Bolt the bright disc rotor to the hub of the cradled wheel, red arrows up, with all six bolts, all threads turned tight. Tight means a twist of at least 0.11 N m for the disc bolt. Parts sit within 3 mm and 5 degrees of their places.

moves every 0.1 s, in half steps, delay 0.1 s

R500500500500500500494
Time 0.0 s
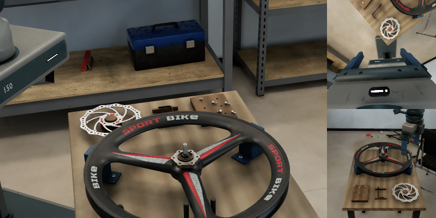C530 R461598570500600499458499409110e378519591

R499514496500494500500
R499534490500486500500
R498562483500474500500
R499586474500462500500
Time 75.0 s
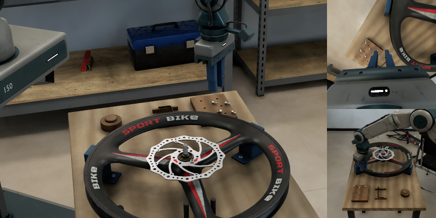C530 R528660544503600498447500415020e452561568

R524546583500474500500
R519564563500480500500
R513576545500486500500
R508570527500490500500
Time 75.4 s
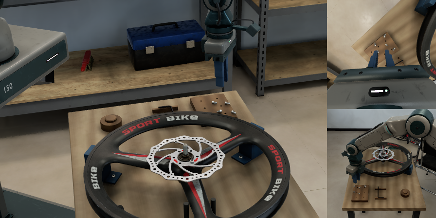C530 R533669562504600498464500407020e456566576

R505554517500494500500
R502534509499496499500
R501514504
hold
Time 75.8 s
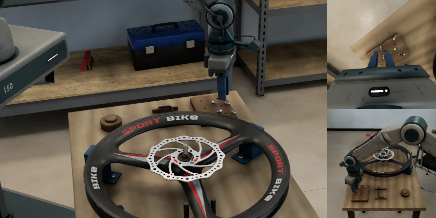C530 R534681567504600498469499405020e460572577

hold
R499500499
hold
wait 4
R500510500500494497497
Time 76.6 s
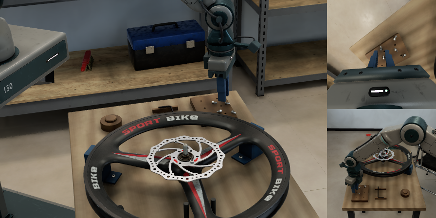C530 R534681567505600498469499405020e460573577

R501522499499488493500
R499524499
R499518501500496497500
R501510501
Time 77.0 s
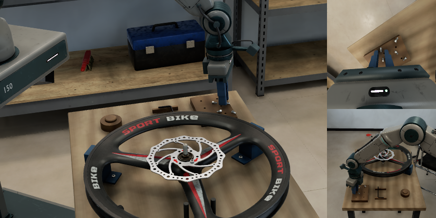C530 R534684567508600498474500403017e460573576

R500504500
hold
R500500500500500500483
hold
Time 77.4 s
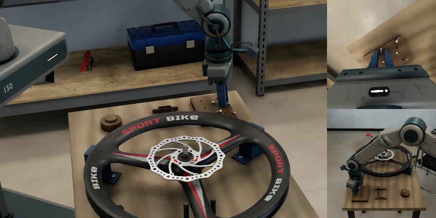C530 R534685567508600498475500403017e461574576

hold
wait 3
R500498500
R499490499
R499468496500498500500
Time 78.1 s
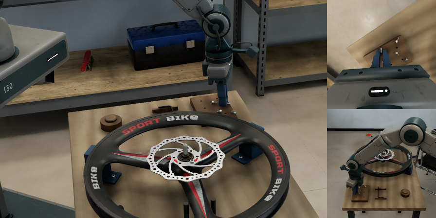C530 R534685567508600498475500403007e461574576

R498444491501492501500
R494420478501478504500
R488408460501464507500
R482418435501446507500
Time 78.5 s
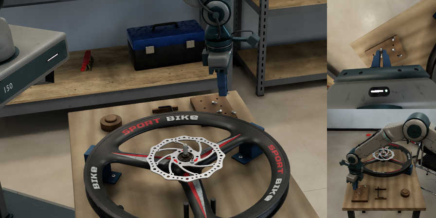C530 R534675565507600499482500402007e457568574

R478440415500432506500
R473466395500418506500
R470480382498408507500
R466490375494408511500
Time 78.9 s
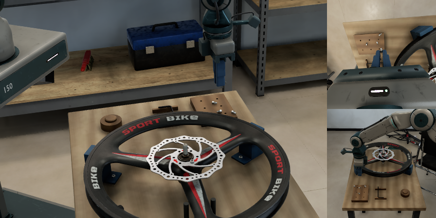C530 R529661548503600501529500404007e451563562

R466492372485418519500
R467494374464444538500
R467494374440468553500
R470494377426482561500
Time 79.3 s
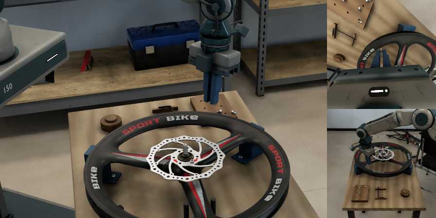C530 R522659521489599487576500435007e451570552

R470490377420488561500
R470490379419490556500
R472490388422490551500
R478492410435490542500
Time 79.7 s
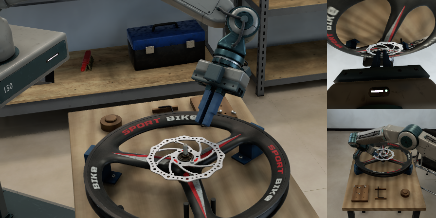C530 R516658495456566439582501442007e463592560

R484498434450492531500
R492512461469494520500
R498524483485498511500
R500518494
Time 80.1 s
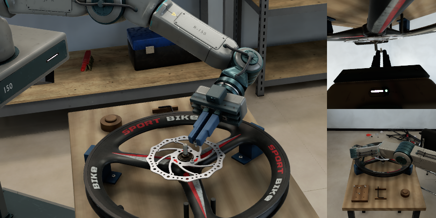C530 R512658480448528419584501446007e466613560

hold
R499498501499498499500
R500500500
hold
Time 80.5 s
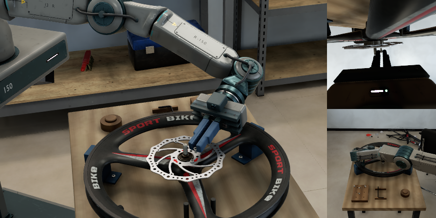C530 R512660479448525418585501447007e466616560

R500502500
hold
hold
hold
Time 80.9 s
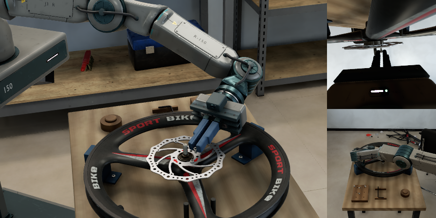C530 R512660479449525418585500447007e466616560

R503500500
R504502502499502499500
R503504503
R501506501
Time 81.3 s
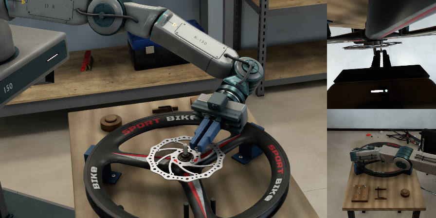C530 R512660479448525418584500446007e466618560

R500504500
R499506499
R500504500
R500504500
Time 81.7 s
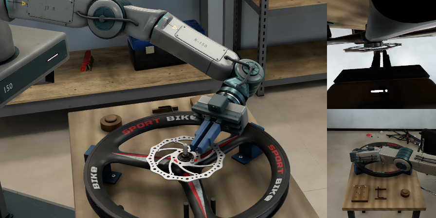C530 R512661479448525418584500446007e466620559

hold
hold
hold
R500500500
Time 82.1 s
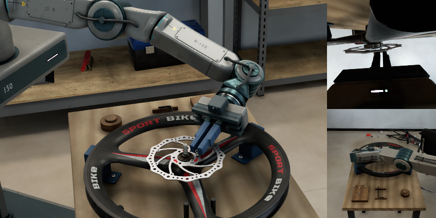C530 R513662479448525418584499446007e466621559

R500502500500498497500
R499504501
R499502501
R500504500
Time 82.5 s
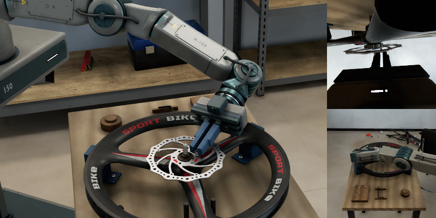C530 R512662479449526418585498447007e466618560

R501504499
R500504500
R500506500
hold
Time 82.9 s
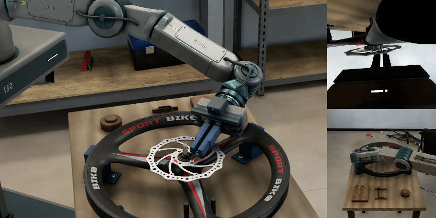C530 R513663479449526418585498447007e466619560

hold
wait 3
R499502499500500503500
hold
hold
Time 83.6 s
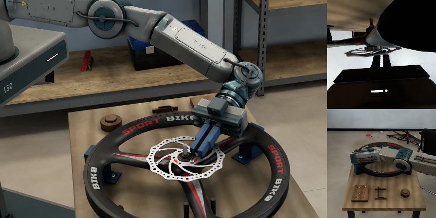C530 R513663479449525418585499447007e466620560

R500500500500500500500
hold
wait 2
R500500500500500500510
R499502499500500500505
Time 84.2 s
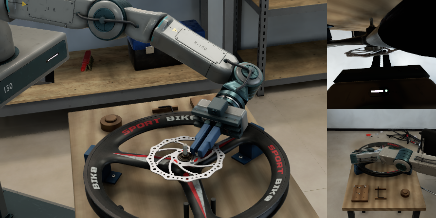C530 R513663479449525418585499447007e466621560

hold
R500494497504500499500
R503482497512500495500
R503478497521502487500
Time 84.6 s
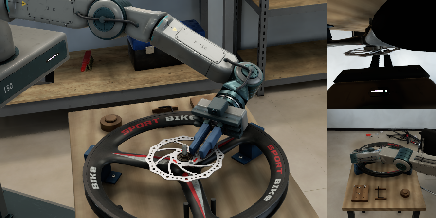C530 R513663479449527418585500447012e466620560

R506484497534504478500
R503496497550506466500
R504498499565508455500
R504498502572510449500
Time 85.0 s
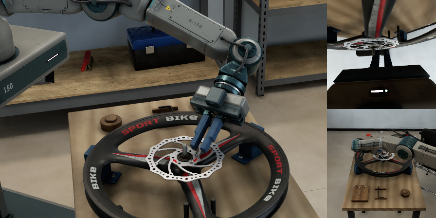C530 R513661479455558432583499444012e464606555

R505498503575510446500
R505500503574514445500
R505498503570518443500
R501502501554526452500
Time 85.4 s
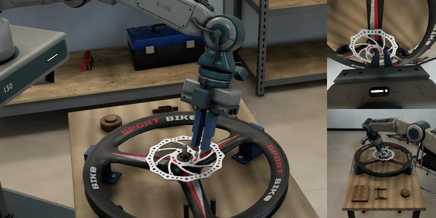C530 R515660480481596477578500437012e453590539

R496504501533532468500
R494512505516530485500
R493518504504522496500
R494514500500512500500
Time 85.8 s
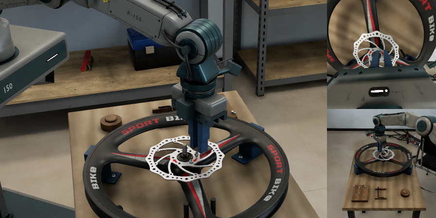C530 R514662480499600500563500422012e443586529

hold
hold
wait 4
R500504503
R498506504
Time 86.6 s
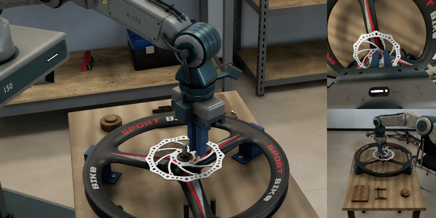C530 R513663480499600499560500420012e443586528

R497508503
R499508501
R500508500
R500508500
